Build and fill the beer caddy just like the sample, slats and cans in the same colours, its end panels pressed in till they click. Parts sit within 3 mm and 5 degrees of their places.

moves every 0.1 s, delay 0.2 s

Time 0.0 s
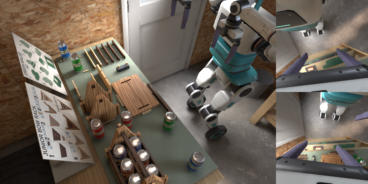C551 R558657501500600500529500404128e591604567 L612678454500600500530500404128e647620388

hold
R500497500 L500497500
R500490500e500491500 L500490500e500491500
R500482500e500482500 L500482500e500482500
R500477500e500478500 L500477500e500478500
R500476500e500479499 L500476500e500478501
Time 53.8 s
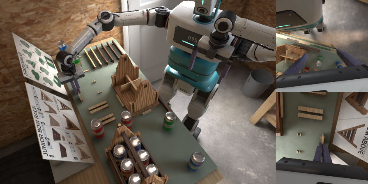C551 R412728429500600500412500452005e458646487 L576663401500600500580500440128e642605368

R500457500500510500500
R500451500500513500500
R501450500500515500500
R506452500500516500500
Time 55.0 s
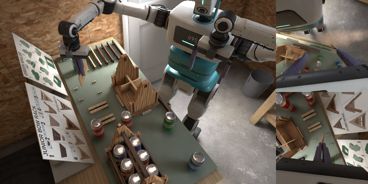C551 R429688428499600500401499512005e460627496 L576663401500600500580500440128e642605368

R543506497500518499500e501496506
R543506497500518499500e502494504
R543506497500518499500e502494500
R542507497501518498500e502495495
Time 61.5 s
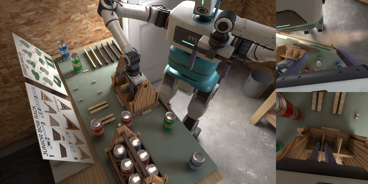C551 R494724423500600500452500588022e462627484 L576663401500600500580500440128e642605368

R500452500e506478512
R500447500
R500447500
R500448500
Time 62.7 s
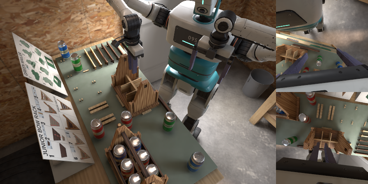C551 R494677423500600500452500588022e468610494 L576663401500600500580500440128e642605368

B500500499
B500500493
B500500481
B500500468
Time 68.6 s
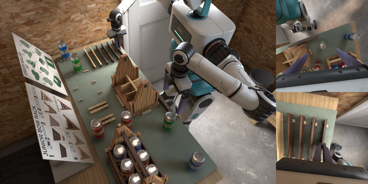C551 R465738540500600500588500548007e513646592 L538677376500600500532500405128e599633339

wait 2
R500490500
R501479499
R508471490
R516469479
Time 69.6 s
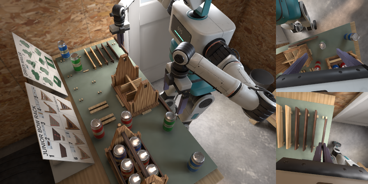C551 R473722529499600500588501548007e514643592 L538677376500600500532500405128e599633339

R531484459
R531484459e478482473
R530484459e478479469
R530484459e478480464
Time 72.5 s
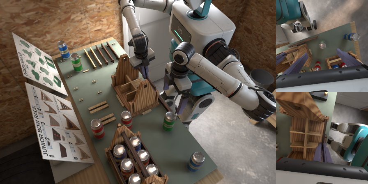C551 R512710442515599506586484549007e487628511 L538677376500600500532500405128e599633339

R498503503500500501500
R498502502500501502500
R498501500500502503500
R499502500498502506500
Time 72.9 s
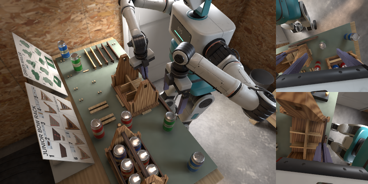C551 R511711443514599506586485550007e486628511 L538677376500600500532500405128e599633339

R500502500496500509500
R501502500496500508500e507482499
R501502500497500506500e509480497
hold
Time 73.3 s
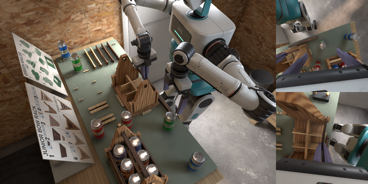C551 R511712443504600501587496548007e487625511 L538677376500600500532500405128e599633339

hold
hold
R500513500e503497494
R501526500e506495488
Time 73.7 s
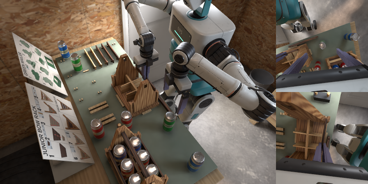C551 R511712443500600500587500548007e489620511 L538677376500600500532500405128e599633339

R500530500e507496485
R500529500e507497484
R500529500e507499482
R500528500e507501482
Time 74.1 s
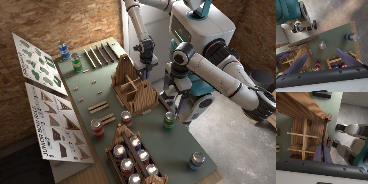C551 R511723443500600500587500548007e491619507 L538677376500600500532500405128e599633339

R500520500e505501488
R500509500
R500503500
hold
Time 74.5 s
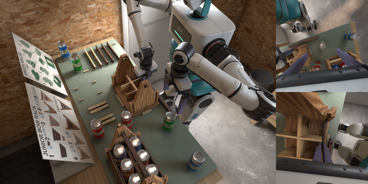C551 R511733443500600500587500548007e494619500 L538677376500600500532500405128e599633339

hold
R500501500500500500517
hold
hold
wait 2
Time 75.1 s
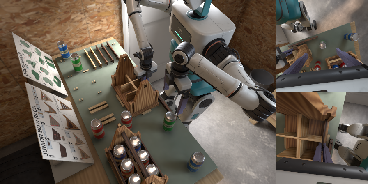C551 R511733443500600500588500548007e494619499 L538677376500600500532500405128e599633339

hold
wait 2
R500488500
R500475500
R500462501
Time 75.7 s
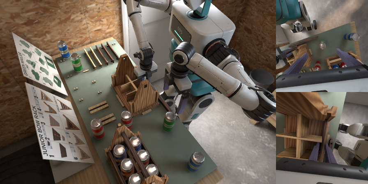C551 R511733443500600500588500548024e494619499 L538677376500600500532500405128e599633339

R500454504
R498454514
R496459525
R494472537
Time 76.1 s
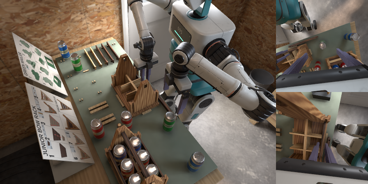C551 R511715444500600499588501548024e496611506 L538677376500600500532500405128e599633339

R492485547
R490495551
R487501551
R482504549
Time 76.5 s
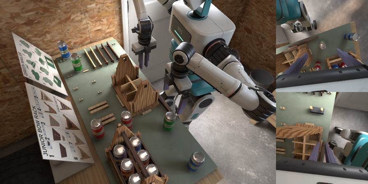C551 R508704462500600499587501548024e497603526 L538677376500600500532500405128e599633339

R477506547
R473509544
R469510541
R467510539e504528542
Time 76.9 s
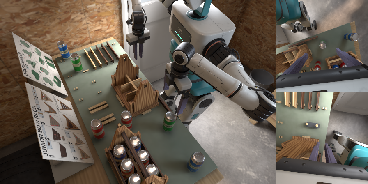C551 R500706483500600499588500548024e498607550 L538677376500600500532500405128e599633339

R465511538e503538543
R464512539e505542539
R464511538e508537533
R465511538e510530526
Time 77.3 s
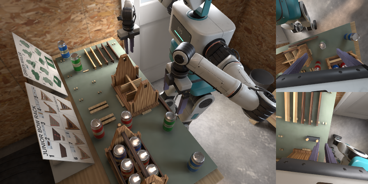C551 R485711501501600499587500549024e500620570 L538677376500600500532500405128e599633339

R465511538
R465512538
R465512537e508516512
R467514536e506515509
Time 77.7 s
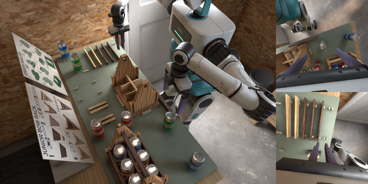C551 R470716518501600499587500548024e505633582 L538677376500600500532500405128e599633339

R471517532
R481519520
R491518509
R497511502
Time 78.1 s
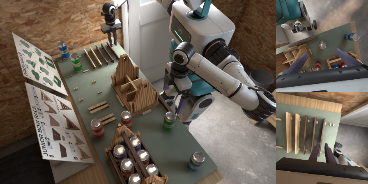C551 R457723533501600499588500548024e507639586 L538677376500600500532500405128e599634339

hold
hold
hold
R500500500
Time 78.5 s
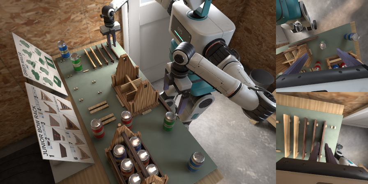C551 R455727534500600500587500548024e507641586 L538677376500600500532500405128e599633339

hold
R500504500
R500510500
R499515500
R499518500
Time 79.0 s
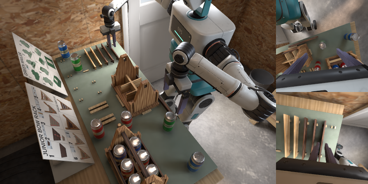C551 R455728534500600500588500548024e507641586 L538677376500600500532500405128e599633339

R500518500
R500516500
R500510500
hold
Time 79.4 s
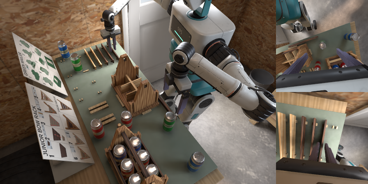C551 R455735534500600500587500548024e505643585 L538677376500600500532500405128e599633339

R500501500
R500500500500501500476
hold
hold
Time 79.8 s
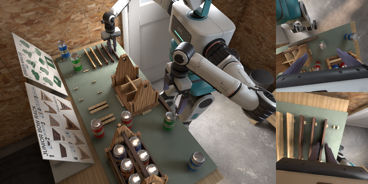C551 R455738534500600500588500548024e505644584 L538677376500600500532500405128e599633339

hold
hold
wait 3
R500491500
R500481498
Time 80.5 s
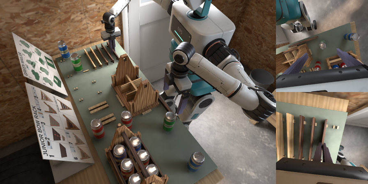C551 R455738534500600500588500548007e505644584 L538677376500600500532500405128e599634339

R499473489
R497469478
R496471466
R495476457
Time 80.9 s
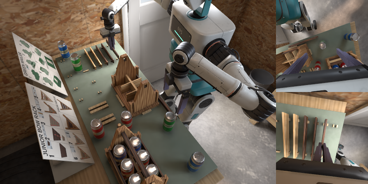C551 R455729531500600499588500547007e505642585 L538677376500600500532500405128e599633339

R495480453
R495483453
R494484452
R494483452e483487462
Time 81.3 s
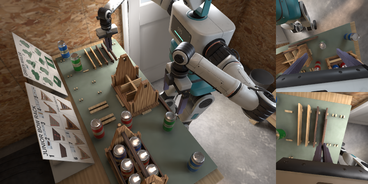C551 R453718512500600500588500548007e497636574 L538677376500600500532500405128e599633339

R495483452
R494482452499499501500
R494483452
R494483453
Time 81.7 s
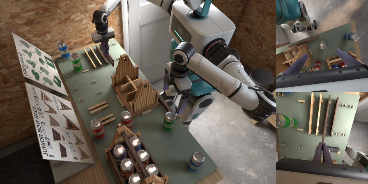C551 R450711490501600500588499548007e488631556 L538677376500600500532500405128e599633339

R495483453
R496483452
R501485452
R508487452
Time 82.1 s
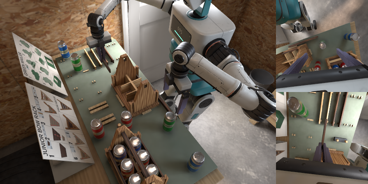C551 R447703469500600500588500548007e484629537 L538677376500600500532500405128e599633339

R516489455500500500500
R525492458
R533496462501500497500
R538498465502500495500
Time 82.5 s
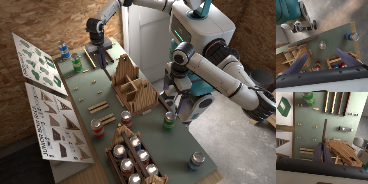C551 R452697448501600500588499548007e485628517 L538677376500600500532500405128e599633339

R540501467502500494500
R540504469502499494500
R536512473502499494500
R530519477501500495500
